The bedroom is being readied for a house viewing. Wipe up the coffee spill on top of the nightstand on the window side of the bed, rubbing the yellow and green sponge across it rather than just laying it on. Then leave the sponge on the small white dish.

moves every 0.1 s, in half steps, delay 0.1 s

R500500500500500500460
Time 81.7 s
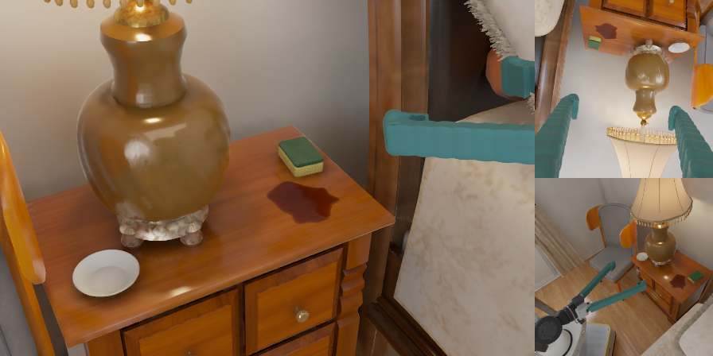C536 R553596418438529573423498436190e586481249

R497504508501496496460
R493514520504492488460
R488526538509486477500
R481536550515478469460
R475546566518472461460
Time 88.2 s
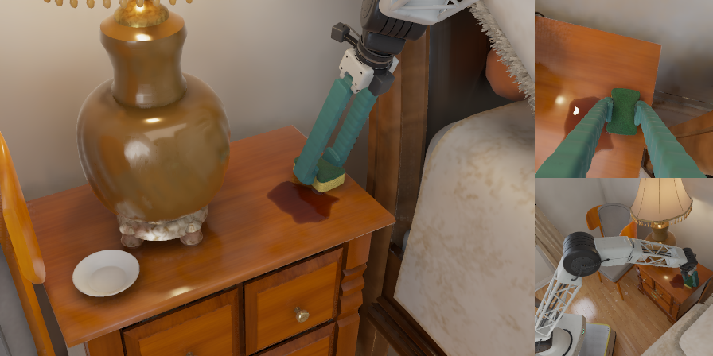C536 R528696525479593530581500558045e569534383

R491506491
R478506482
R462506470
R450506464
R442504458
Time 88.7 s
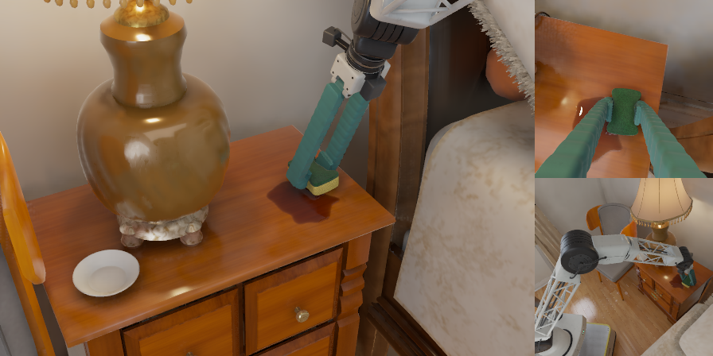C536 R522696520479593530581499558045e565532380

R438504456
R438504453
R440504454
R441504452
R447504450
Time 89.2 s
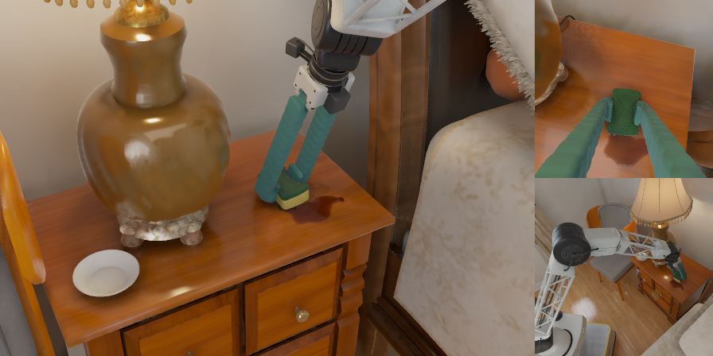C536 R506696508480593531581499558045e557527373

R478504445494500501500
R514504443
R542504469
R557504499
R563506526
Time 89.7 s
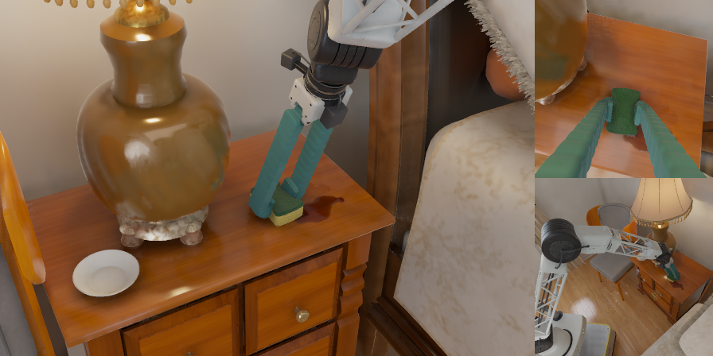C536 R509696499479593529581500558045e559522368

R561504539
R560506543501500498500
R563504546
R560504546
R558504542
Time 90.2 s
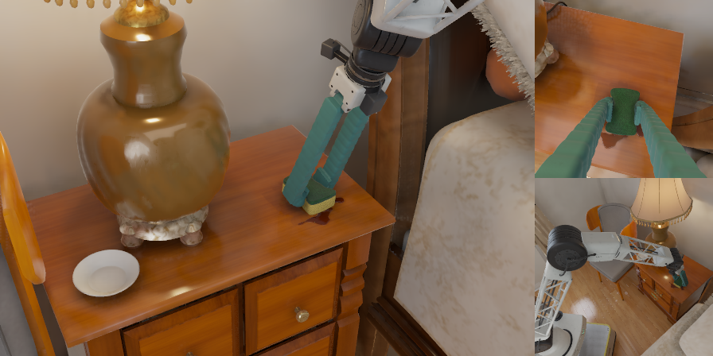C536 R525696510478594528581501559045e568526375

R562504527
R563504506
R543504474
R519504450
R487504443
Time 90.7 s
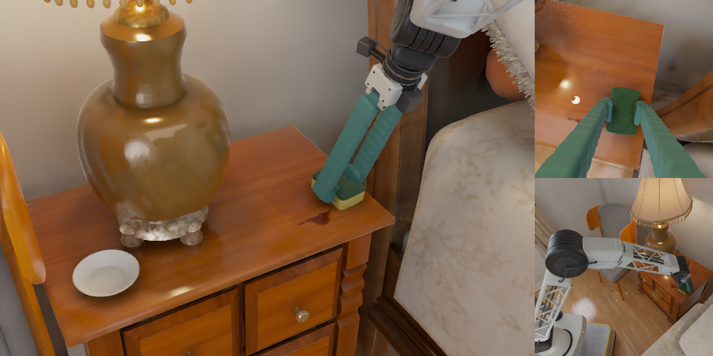C536 R537696508478593530581500558045e574524372

R457504447497500498500
R442506451
R438504453
R438504456
R438504456
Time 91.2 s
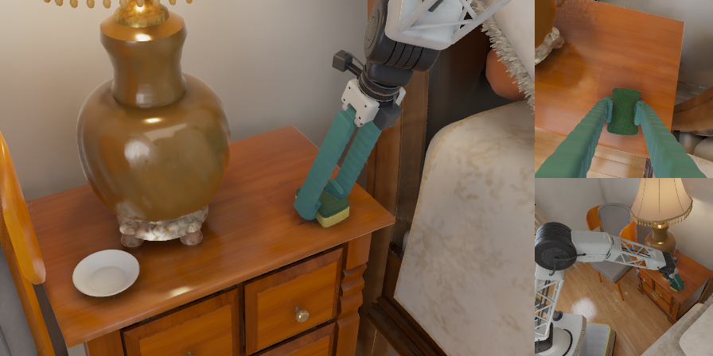C536 R524696496480593530581499558045e566519365

R444504457497500500500
R451504462
R461504472
R472504480
R485504489
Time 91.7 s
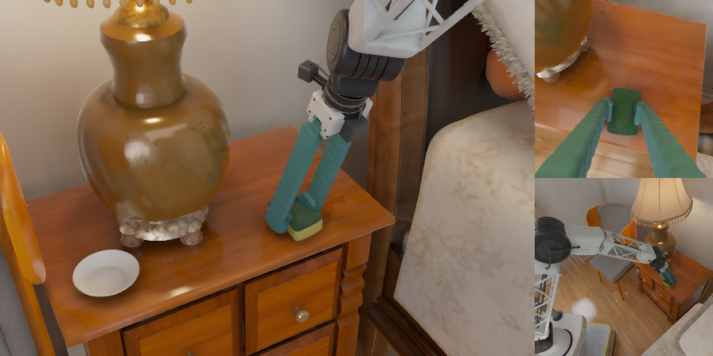C536 R513696488481594529581499558045e560516361

hold
R497506498
hold
R498502496
R495490494
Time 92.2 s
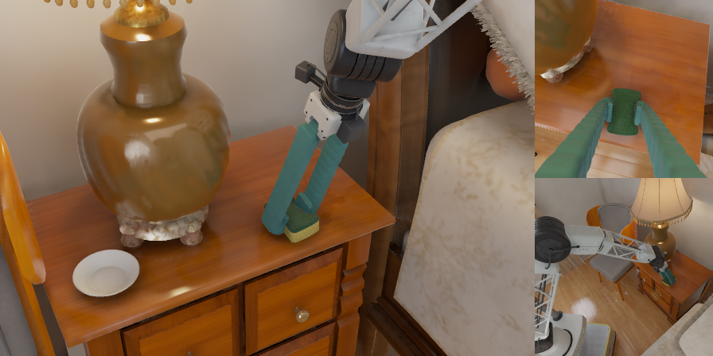C536 R512696487480594529581499558045e560516361

R489476487
R479464470499502502500
R469460451499504502500
R456466431500506500500
R448478418500506500500
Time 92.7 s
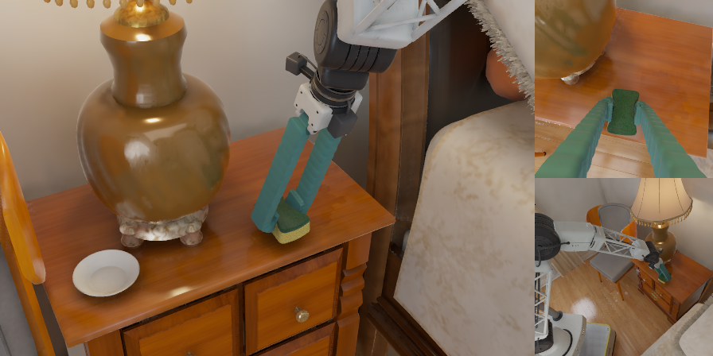C536 R505688477480594529583500556045e558510350

R440486412499506502500
R436492414496506502500
R432494416495506504500
R428494421496506505500
R422494427496506505500
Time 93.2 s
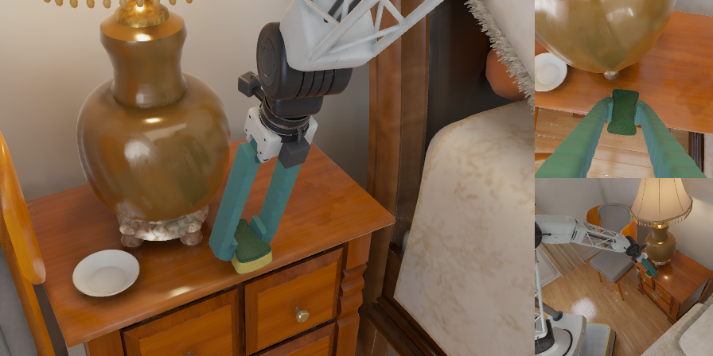C536 R487686454481593531586501550045e551503335

R416496432496506505500
R412490441496506505500
R407490451496508505500
R400492465498508503500
R396492480499506502500
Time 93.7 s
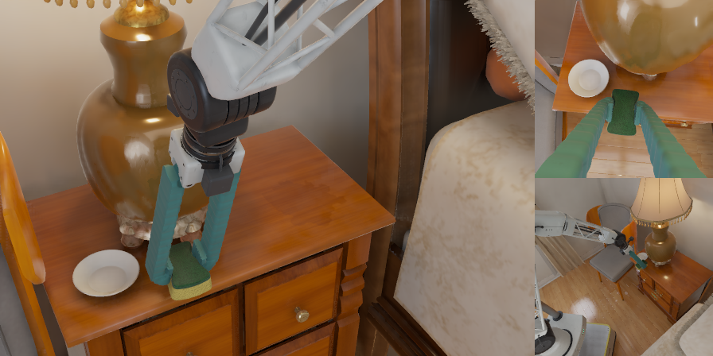C536 R462684440481593531590504544045e539503327

R400492499502506501500
R406494518503508500500
R421502532503506500500
R436512538504504501500
R455522532506504502500
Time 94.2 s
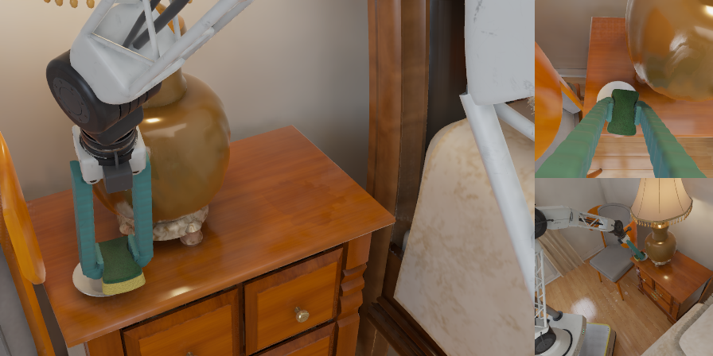C536 R439684446486593534593501538045e524511332

R468528524506502502500
R484524516
R495522506
R500512500
hold
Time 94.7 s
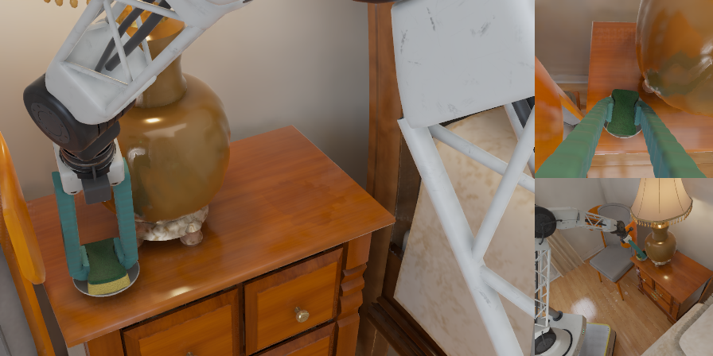C536 R434690449486592536593500537045e519515335

hold
hold
R500500500500500500535
hold
hold
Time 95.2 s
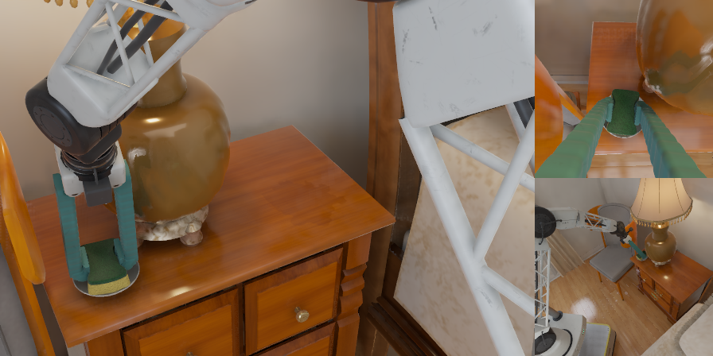C536 R434690449485592537593500537045e519515335

hold
hold
hold
hold
hold
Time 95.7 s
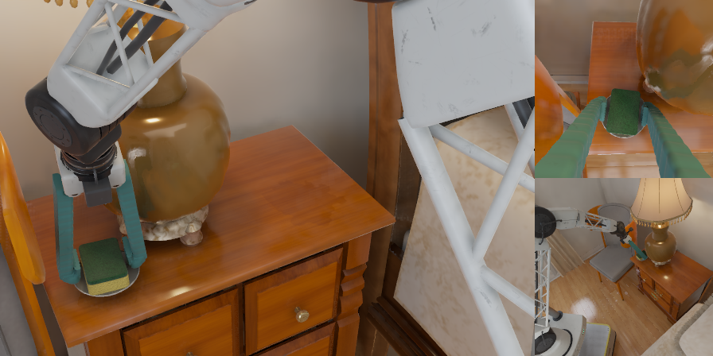C536 R434690449485592537593500537080e519515335

R501492498
R505482494
R509466487
R514454481
R526446474
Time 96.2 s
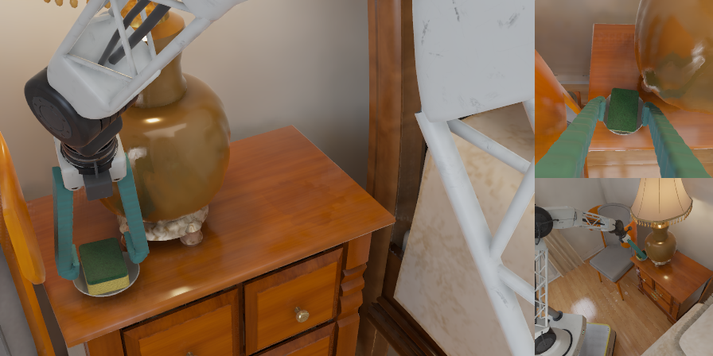C536 R436683447485592537593500537080e522511331

R541440468
R556440464
R560444464
R557452469
R547460472
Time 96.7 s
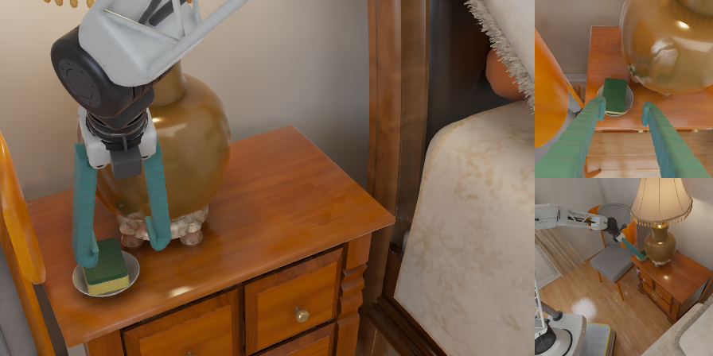C536 R449668437484591537593501537080e536500318

R535470479
R526478484
R515486493
R505494496
hold
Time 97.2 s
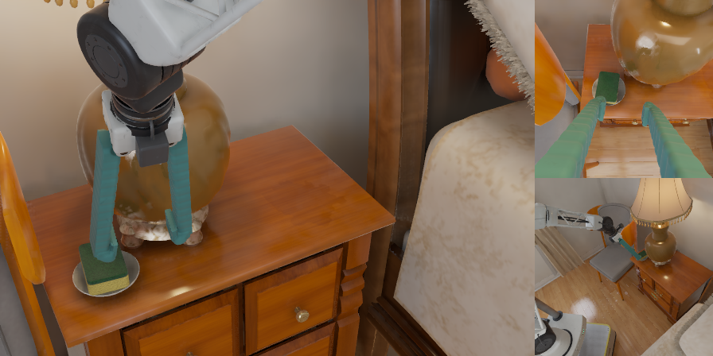C536 R455663434485592537593500537080e542496313

R500500500
hold
hold
hold
hold
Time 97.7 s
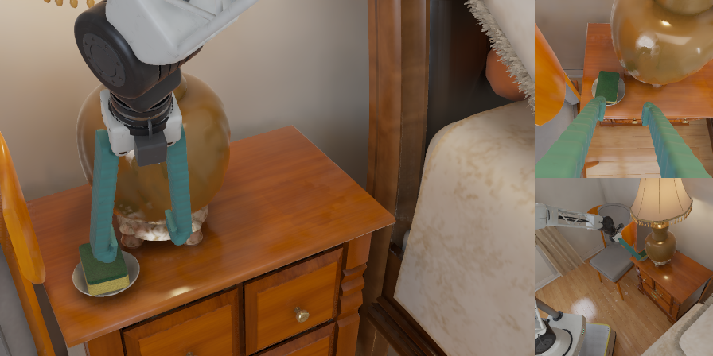C536 R455663434485592537593500537080e541496313

hold
hold
hold
hold
hold
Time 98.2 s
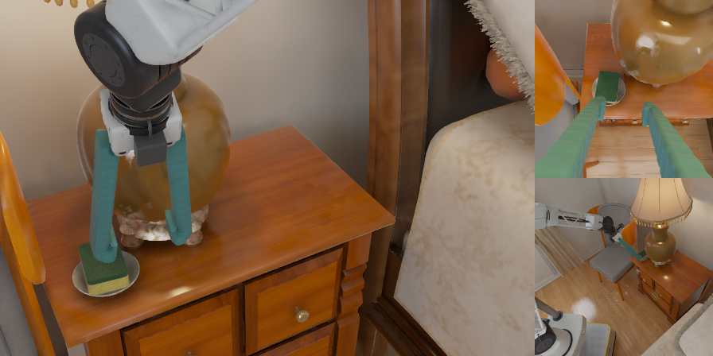C536 R455663434485592537593500537080e541496313

hold
hold
hold
hold
hold
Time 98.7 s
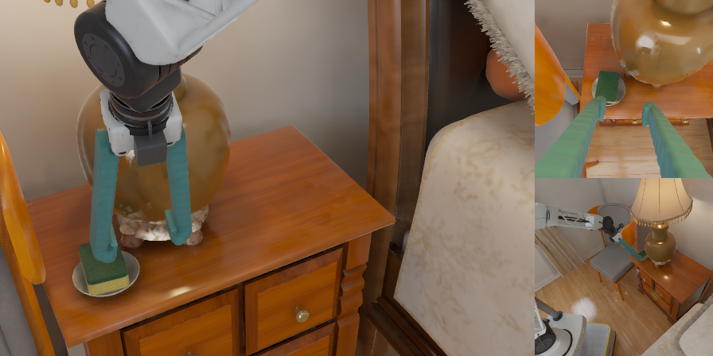C536 R455663434485592537593500537080e541496313

done
